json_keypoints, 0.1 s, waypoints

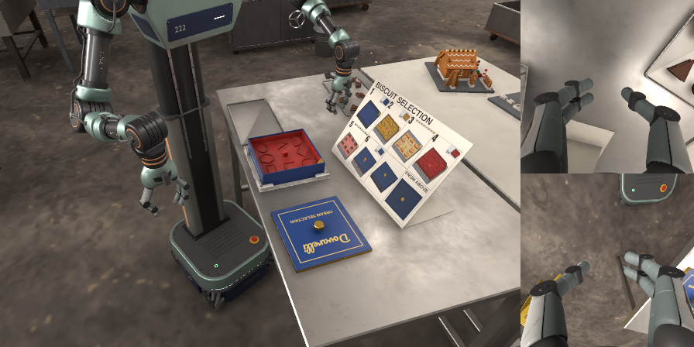R 402 -340 154, 0 0 -100, 0 100 0, 50, tips 0 -34 145, 12 33 146, -12 33 146. L 301 472 79, -2 -2 -100, 2 100 -2, 40, tips 0 29 146, 12 -28 147, -12 -27 146. Base. Camera 1084 -559 822, -60 47 -65, 64 77 -4
{"right": {"points": [402.2, -339.6, 274.1, 401.9, -374.4, 154.1, 401.9, -304.9, 154.0], "thumb": [0.0, -34.1, 145.4], "index": [11.5, 32.5, 146.4], "middle": [-11.5, 32.5, 146.4]}, "left": {"points": [303.0, 474.6, 198.5, 301.5, 501.8, 77.9, 300.3, 442.3, 79.1], "thumb": [0.0, 29.1, 145.6], "index": [11.5, -27.8, 146.5], "middle": [-11.5, -27.5, 146.3]}, "base": [0.0, 0.0, 0.000]}

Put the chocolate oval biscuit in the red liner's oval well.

{"right": {"points": [401.9, -339.4, 274.1, 401.7, -374.2, 154.2, 401.8, -304.8, 154.1], "thumb": [0.0, -33.8, 145.1], "index": [11.5, 32.8, 146.4], "middle": [-11.5, 32.8, 146.4]}, "left": {"points": [307.3, 523.5, 189.4, 300.3, 551.3, 69.1, 311.5, 492.7, 69.7], "thumb": [0.0, 29.1, 145.5], "index": [11.5, -27.9, 146.4], "middle": [-11.5, -27.6, 146.3]}, "base": [-0.1, 0.0, 0.000]}
